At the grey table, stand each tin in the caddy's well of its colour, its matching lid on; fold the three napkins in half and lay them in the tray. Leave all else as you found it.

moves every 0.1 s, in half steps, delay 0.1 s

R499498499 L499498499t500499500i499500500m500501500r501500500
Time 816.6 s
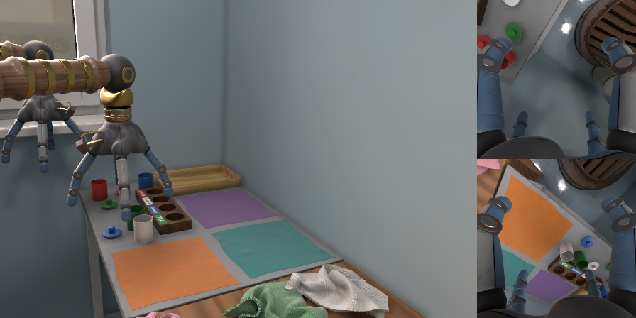C517 R434592475500600500467500594195t500390679i609500679m500609679r391500679e377509389 L363589537500600500533500406195t500610679i610500679m500390679r390500679e290506464

R502498496t500503501i496500501m500496501r504500501 L502500496t500497501i496500502m500504502r504500502
R506500492t500507502i490500503m500490503r510500503 L506500495500502500500t500493502i490500503m500510503r510500503
R512502489500498500500t500502500i499500500m500499500r501500500 L511500495500506500500t500498500i499500500m500501500r501500500
R517502486t500510503i485500504m500485504r515500504 L519502493500508500500t500490503i485500504m500515504r515500504
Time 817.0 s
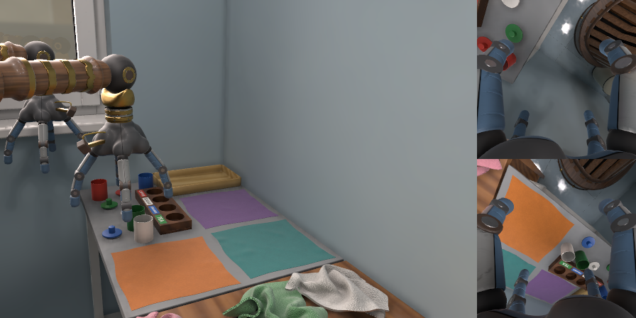C517 R435592474500600500467500594188t500395680i603500681m500603681r397500681e377509389 L365589537500600500531500405188t500605680i603500681m500397681r397500681e290506465

R520502484501498499500t500499499i502500498m500502498r498500498 L524502494500508500500t500501499i503500498m500497498r497500498
R520502484501498499500t500501498i501500498m500501498r499500498 L526502492501508499500t500499499i501500498m500499498r499500498
R522502482500498500500t500499498i504500497m500504497r496500497 L524504491501508499500t500501498i504500497m500496497r496500497
R522502482500498500500t500503499i499500499m500499499r501500499 L524504491500508500500t500497499i499500499m500501499r501500499
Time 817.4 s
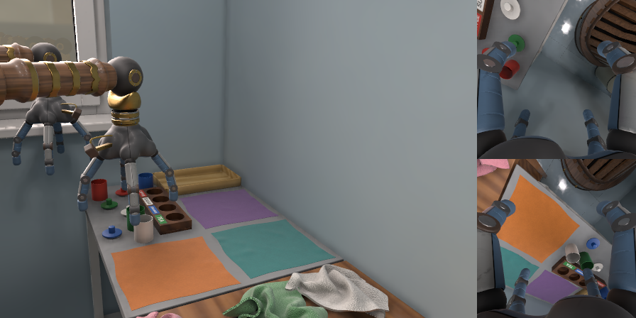C517 R440593471500600500465500594185t500397679i602500679m500602679r398500679e378509388 L370590535500600500525500403185t500602680i603500680m500397680r397500680e292507467

R522502482500496500500t500505499i497500499m500497499r503500499 L526504492500508500500t500496499i497500499m500503499r503500499
R522502482t500505500i496500500m500496500r504500500 L527502494500510500500t500495499i496500499m500504499r504500499
R522502482500498500500i496500500m500496500r504500500 L526502492500510500500i496500500m500504500r504500500
R522502482t500503500i495500500m500495500r505500500 L526504492500508500500t500497500i495500500m500505500r505500500
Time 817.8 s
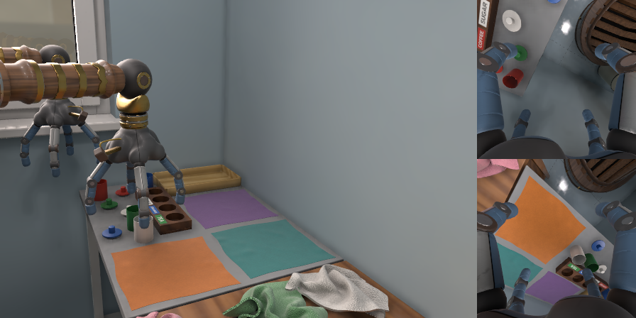C517 R446594468500600500463500593175t500403679i598500679m500598679r402500679e379509388 L376591534500600500518500402175t500597678i598500679m500402679r402500679e296508470

R522502482501498499500t500507500 L526504492500508500500i495500500m500505500r505500500
R522502482t500502500i496500500m500496500r504500500 L527502491501508499500t500498500i495500500m500505500r505500500
R522504482500498500500t500506500i495500500m500495500r505500500 L524502491501508499500t500493500i495500500m500505500r505500500
R522502482499496499500t500501500i495500500m500495500r505500500 L524504491500510500500t500492500i495500500m500505500r505500500
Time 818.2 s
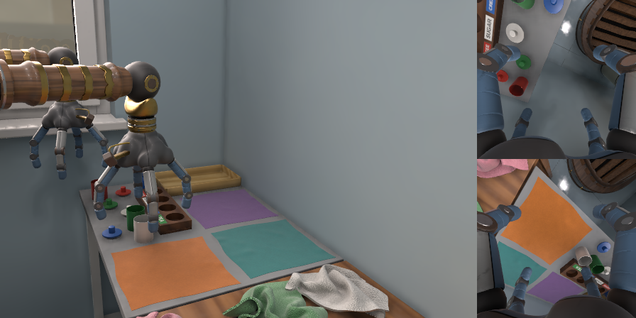C517 R450595465500600501462499592166t500407679i593500679m500593679r407500679e380509388 L382592533500600500512500401167t500594679i593500679m500407679r407500679e298509471

R522502482t500507500i495500500m500495500r505500500 L526504492500510500500t500491500i495500500m500505500r505500500
R522504482500498500500t500502500i495500500m500495500r505500500 L526504492500508500500t500499500i495500500m500505500r505500500
R522504482500498500500t500507500i495500500m500495500r505500500 L526504492499508499500t500496500i495500500m500505500r505500500
R522502482500498500500t500507500i495500500m500495500r505500500 L526502492499508499500t500494500i495500500m500505500r505500500
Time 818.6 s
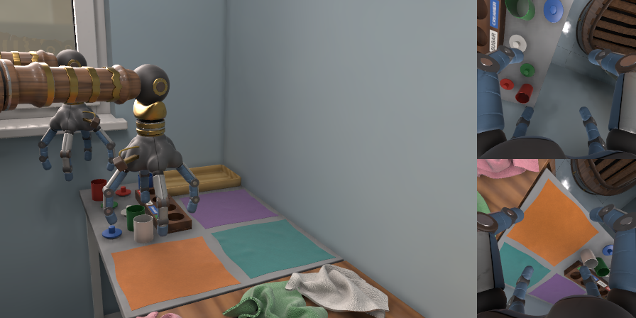C517 R456596461500600500459500591153t500414679i586500679m500586679r414500679e383508388 L389594532500600500504500400153t500586679i586500679m500414679r414500679e303510474

R522502482500498500500t500508500i495500500m500495500r505500500 L526502492500508500500t500492500i495500500m500505500r505500500
R522502482501496499500t500506500i495500500m500495500r505500500 L526504492501510499500t500494500i495500500m500505500r505500500
R522502482t500506500i495500500m500495500r505500500 L526502492501510499500t500494500i495500500m500505500r505500500
R522502482500498500500i495500500m500495500r505500500 L526502492500508500500i495500500m500505500r505500500
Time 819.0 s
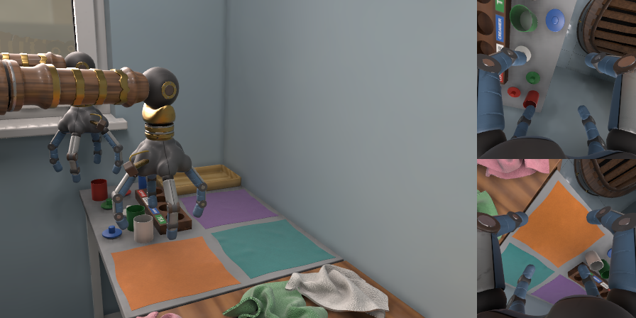C517 R461597457500600501457499591138t500423679i581500679m500581679r419500679e384508388 L395595530500600500497500400138t500577679i580500679m500420679r420500679e306511476

R522502482t500505500i495500500m500495500r505500500 L526504492500508500500t500494500i495500500m500505500r505500500
R522502482500498500500t500504500i495500500m500495500r505500500 L526504492500508500500i494500500m500506500r506500500
R520502484t500506500i495500500m500495500r505500500 L526502492500510500500i495500500m500505500r505500500
R520502484499498499500t500503500i494500500m500494500r505500500 L524504494500510500500t500496500i495500500m500505500r505500500
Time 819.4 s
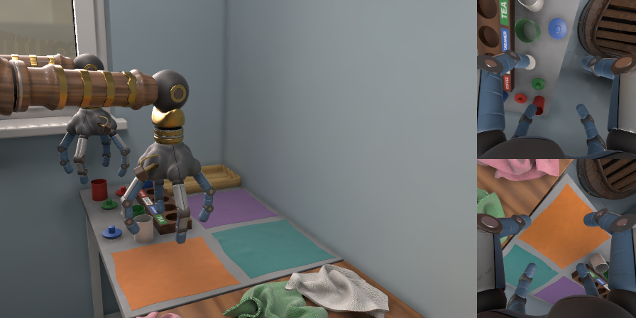C517 R466598454499600500456499590128t500428679i575500679m500575679r425500679e386508389 L400596529500600500491500400127t500572679i575500679m500425679r425500679e310511478

R520502484499496499500t500504500i495500500m500495500r505500500 L524502494501508499500t500496500i495500500m500505500r505500500
R520502484t500504500i495500500m500495500r505500500 L521502494501506499500t500495500i495500500m500505500r505500500
R515500486t500504500i495500500m500495500r505500500 L516502493499506499500t500496500i495500500m500505500r505500500
R507500490i495500500m500495500r505500500 L511500495i495500500m500505500r505500500
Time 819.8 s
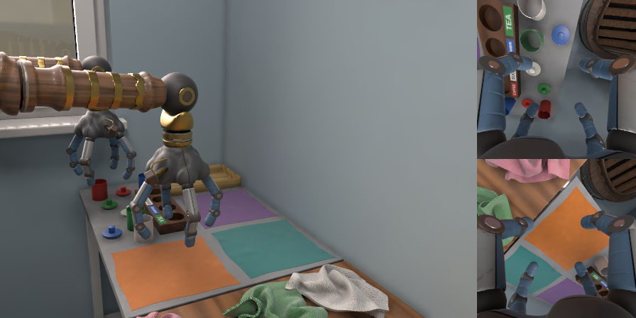C517 R471598451500600500454500589115t500434679i569500679m500569679r431500679e389507389 L406597528500600500485500401115t500566679i568500679m500432679r432500679e314512480

R503500494501498499500t500503500i495500500m500495500r505500500 L506500497500502500500t500492499i488500499m500512499r512500499
Rt500512498i484500498m500484498r516500498 Lt500499500i498500500m500502500r502500500
R497498497500500500500t500503500i496500500m500496500r504500500
R499498499t500497500i503500500m500503500r498500500
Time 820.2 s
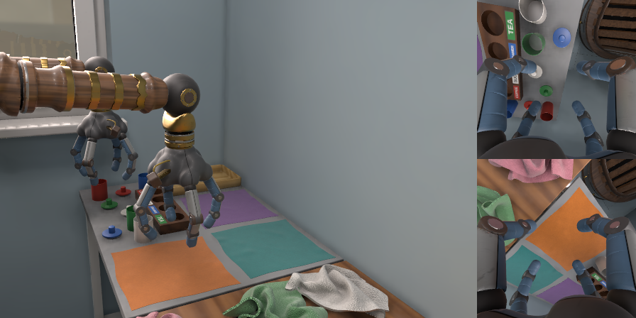C517 R472599450500600500454500589096t500442678i558500678m500558678r442500678e389507389 L407597528500600500484500401106t500563678i563500679m500437679r437500679e315512480

Rt500493501r493500501
Lt500501500
hold
R497498497 L499496496
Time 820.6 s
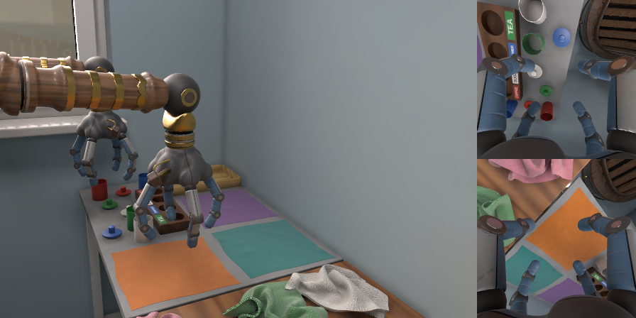C517 R472599450500600500454500589109t500435679i564500678m500564678r436500679e389507389 L407597528500600500484500401109t500564679i565500679m500435679r435500679e315512480

R496498496
L497498497
hold
hold
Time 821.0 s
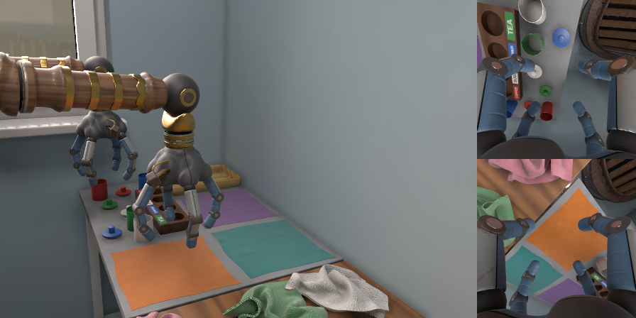C517 R472599450500600500454500589110t500435679i565500678m500565678r436500679e389507389 L407597527500600500484500401109t500565679i565500679m500435679r435500679e315512480

L506500497500502500500t500499500i499500500m500501500r501500500
L516502496t500495499i492500499m500508499r508500499
L527506494500504500500t500498500i498500500m500502500r502500500
L533510491500506500500t500494499i492500499m500508499r508500499
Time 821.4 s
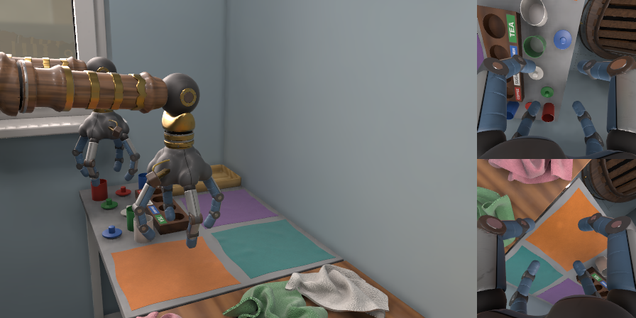C517 R472598450500600500454500589110t500435679i565500678m500565678r436500679e389507389 L410598527500600500482500402102t500561678i560500678m500440678r440500678e318512482

L536512491501506499500t500485498i480500496m500520496r520500496
L536514491501506499500t500497501i496500501m500504501r504500501
L534516493500506500500t500499501i498500501m500502501r502500501
R499498499 L530518491500506500500t500502501i505500502m500495502r495500502
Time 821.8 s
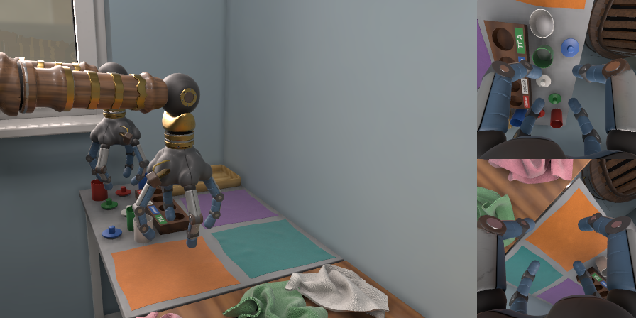C517 R472599450500600500454500589110t500435679i565500678m500565678r436500679e389507389 L419602525499600500477500403087t500555678i552500678m500448678r448500678e325512484

L529520492499506499500
L524522494499506499500t500498500i499500500m500501500r501500500
L521522494501506499500i496500500m500504500r504500500
L519524493501506499500t500490498i485500496m500515496r515500496
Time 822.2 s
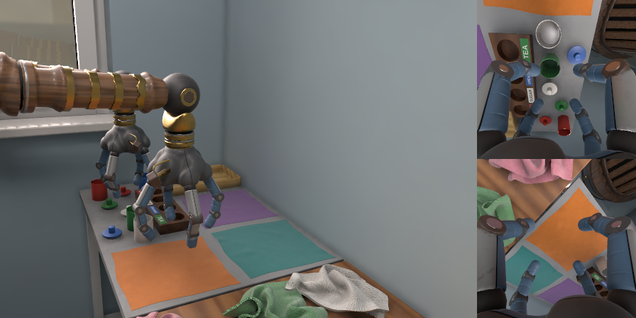C517 R472598450500600500454500589110t500435679i565500678m500565678r436500679e389507389 L425607524499600500473500404085t500553678i552500678m500448678r448500678e331512486

L517524495t500497500i497500500m500503500r503500500
L514526495500504500500t500496499i495500499m500505499r505500499
L511530495t500489497i485500496m500515496r515500496
L510534496t500498501i501500501m500499501r499500501
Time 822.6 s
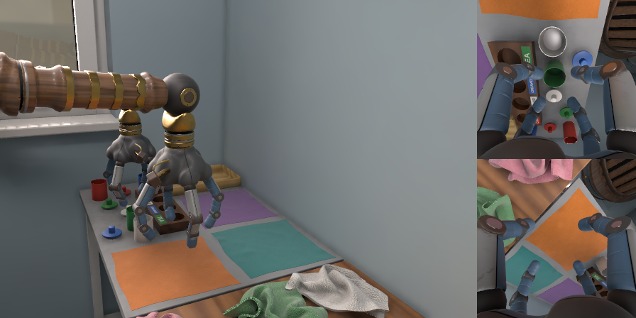C517 R472598450500600500454500589110t500435679i565500678m500565678r436500679e389507389 L428614523499600500470500405066t500545677i541500676m500459676r459500676e336511488

L503536497t500498500i496500500m500503500r503500500
L501534499t500504502i509500503m500491503r491500503
L499532499t500502501
L497528497
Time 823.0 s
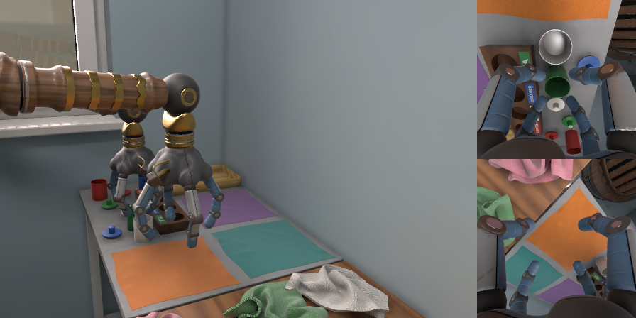C517 R472598450500600500454500589110t500435679i565500678m500565678r436500679e389507389 L429622523499600500470500405069t500545678i543500678m500456678r456500678e340511489

L499520499
L499512499
L499506499
hold
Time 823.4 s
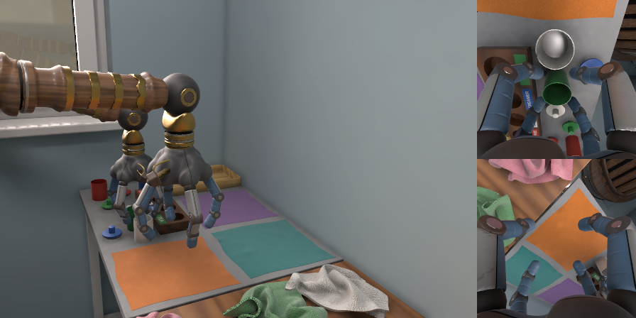C517 R472598450500600500454500589110t500435679i565500678m500565678r436500679e389507389 L429626523499600500470500405071t500546678i545500678m500455678r455500678e341510490

hold
hold
Lt500495500i496500500m500504500r504500500
Lt500490500i490500500m500510500r510500500
Lt500489500i489500500m500511500r511500500
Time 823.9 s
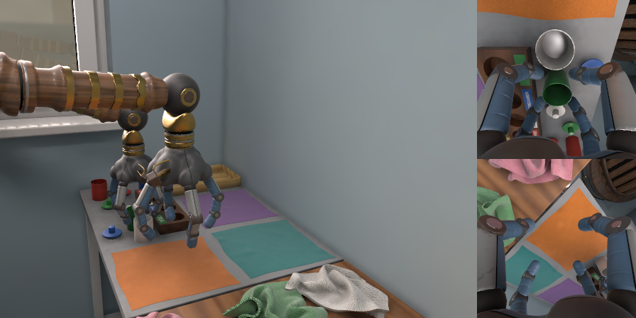C517 R472598450500600500454500589110t500435679i565500678m500565678r436500679e389507389 L429626523500600500470500405063t500541679i542500679m500458679r458500679e341510490

Lt500489500i489500500m500511500r511500500
hold
Lt500498499i497500499m500504499r504500499
Lt500496497i493500496m500508496r507500496
Lt500494496i490500495m500511494r510500494
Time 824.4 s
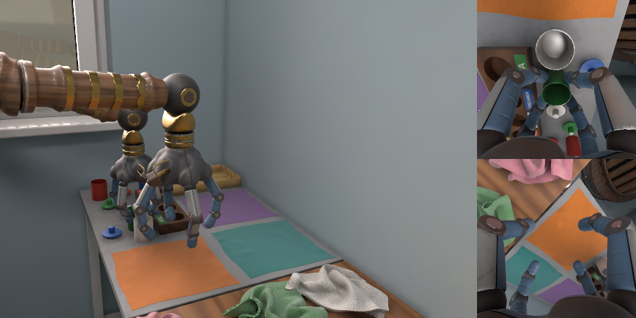C517 R472598450500600500454500589110t500435679i565500678m500565678r436500679e389507389 L429626523500600500470500405048t500533679i534500678m500466679r466500679e341510490

Lm500510495r510500495
Li492500496
hold
Lr509499497
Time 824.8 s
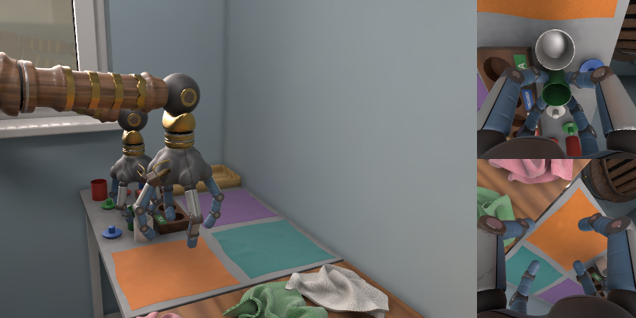C517 R472598450500600500454500589110t500435679i565500678m500565678r436500679e389507389 L429626523500600500470500405047t500533678i533500678m500467678r467500678e341510490

hold
L499492499
L499484499
L499476499
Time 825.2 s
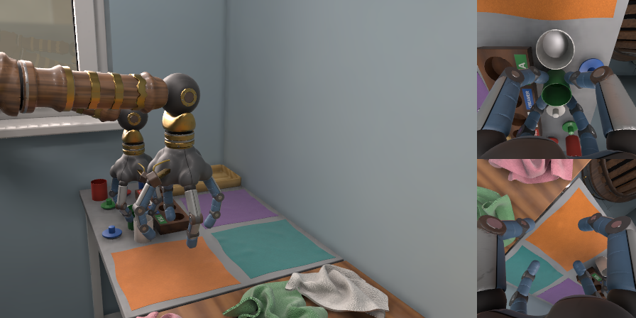C517 R472598450500600500454500589110t500435679i565500678m500565678r436500679e389507389 L429624523500600500470500405047t500533678i533500677m500467678r467500678e340510489

L500468500
L507462502
L514464503
L525468504
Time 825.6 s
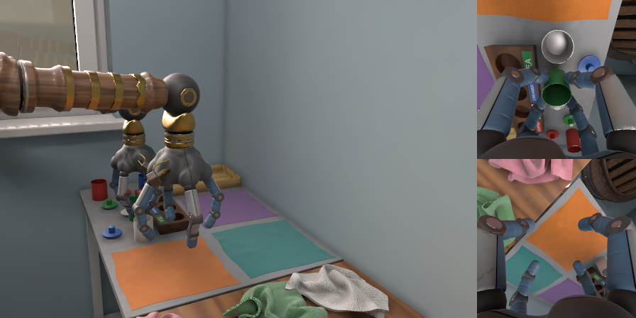C517 R472598450500600500454500589110t500435679i565500678m500565678r436500679e389507389 L431617524500600500470500405047t500533678i533500677m500467678r467500678e339511489

L537474507
L542482507
L542492507
L542496507
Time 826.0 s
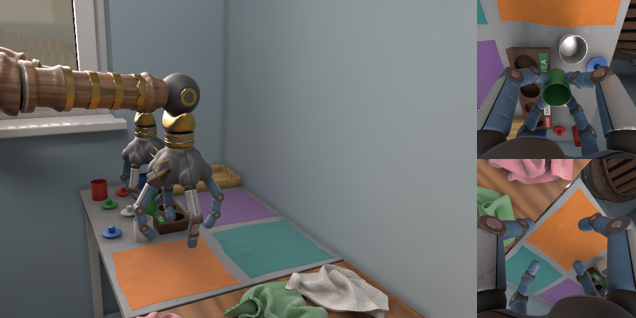C517 R472598450500600500454500589110t500435679i565500678m500565678r436500679e389507389 L440613525499600500470500405047t500533678i533500677m500467678r467500678e347509492

L542498507
L542498507
L541498505
L538502505
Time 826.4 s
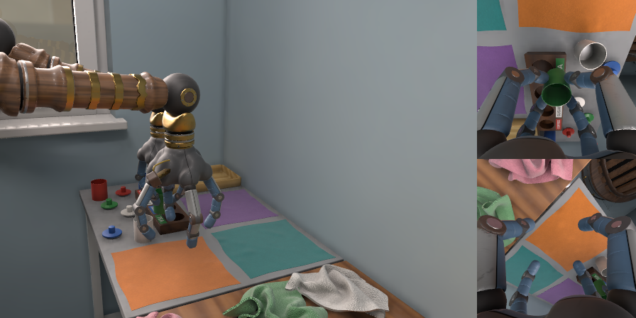C517 R472598450500600500454500589110t500435679i565500678m500565678r436500679e389507389 L450614527499600500470500405047t500533678i533500677m500467678r467500678e358506495

L534510504
L525512504
L516510502
L507506502
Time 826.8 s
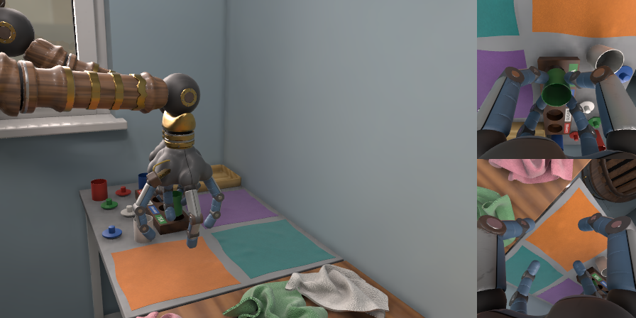C517 R472599450500600500454500589110t500435679i565500678m500565678r436500679e389507389 L456617528499600500470500405047t500533678i533500677m500467678r467500678e367502498

hold
L499498499
hold
hold
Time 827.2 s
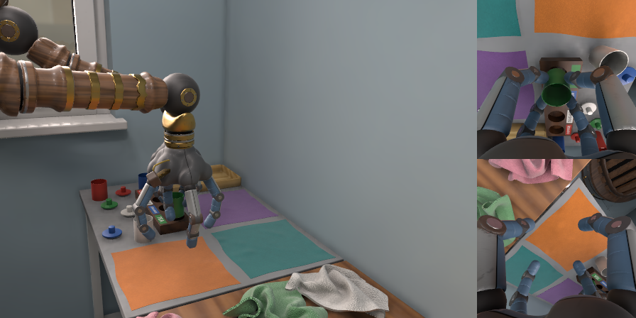C517 R472598450500600500454500589110t500435679i565500678m500565678r436500679e389507389 L457617528499600500470500405047t500533678i533500677m500467678r467500678e367501498

L499502499
L499506499
L497510497
L496512498
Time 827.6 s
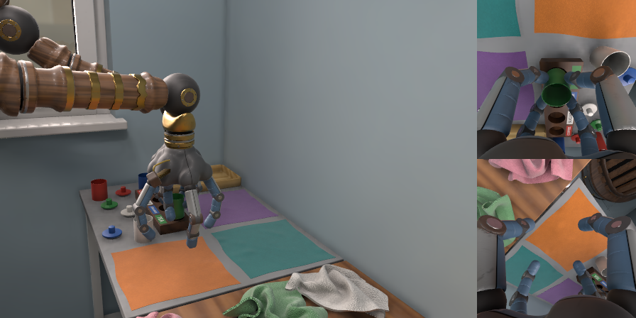C517 R472599450500600500454500589110t500435679i565500678m500565678r436500679e389507389 L457619528499600500470500405047t500533678i533500677m500467678r467500678e368501498

L497512500
L499514499
L499514499
L499512499
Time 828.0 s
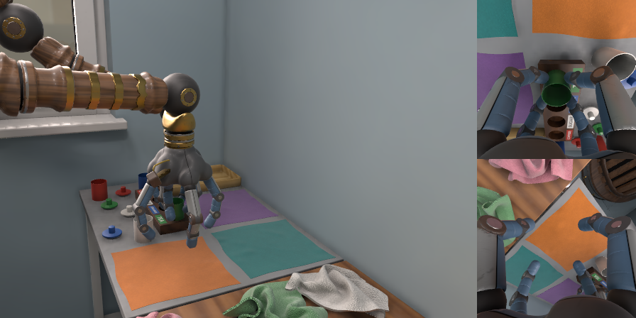C517 R472598450500600500454500589110t500435679i565500678m500565678r436500679e389507389 L457622528499600500470500405047t500533678i533500677m500467678r467500678e371500499

L499508499i493500498r509500496
L499504499
L499500499
hold
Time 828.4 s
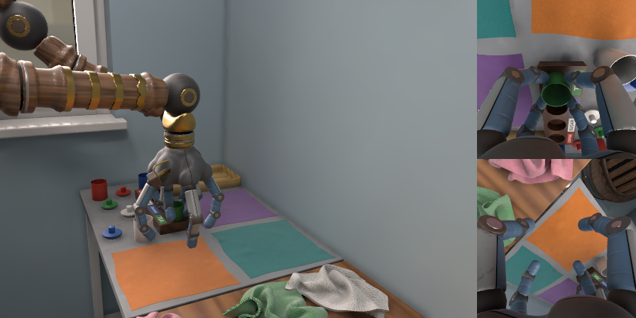C517 R472598450500600500454500589110t500435679i565500678m500565678r436500679e389507389 L457624529500600500470500405047t500533678i533500678m500467678r467500678e373499500

L496500498
hold
Lt500495498i494500498m500507497r507500497
Lt500498499i498500499m500502499r502500499
Lt500501500i501500500m500499500r499500500
Lt500501500m500499500r499500500
Lt500502500i502500500m500498500r498500500
Lt500503500i503500500m500498500r498500500
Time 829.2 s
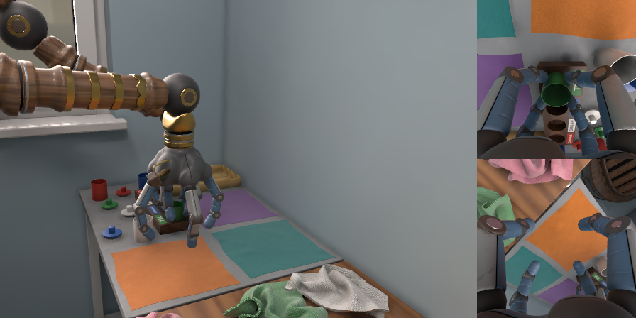C517 R472598450500600500454500589110t500435679i565500678m500565678r436500679e389507389 L457624529500600500470500405050t500535678i535500678m500465678r465500678e373499500

Lt500506500i506500500m500494500r494500500
Lt500509501i509500501m500491501r491500501
hold
Lt500505501i505500501r495500501
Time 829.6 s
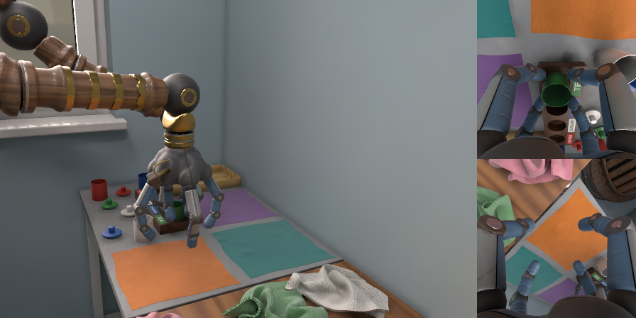C517 R472598450500600500454500589110t500435679i565500678m500565678r436500679e389507389 L457624529500600500470500405067t500543679i543500679m500457679r457500679e373499500

Lt500502500i503500500
Lm500498500
Lm500499500
Lr499500500
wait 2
L499490499
L499480499
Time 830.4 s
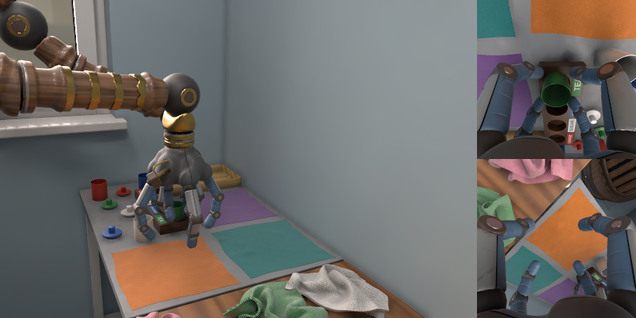C517 R472598450500600500454500589110t500435679i565500678m500565678r436500679e389507389 L457624529500600500470500405071t500545679i546500679m500455679r454500679e372499499

L499472499
L497466497
L493464493
L490464490
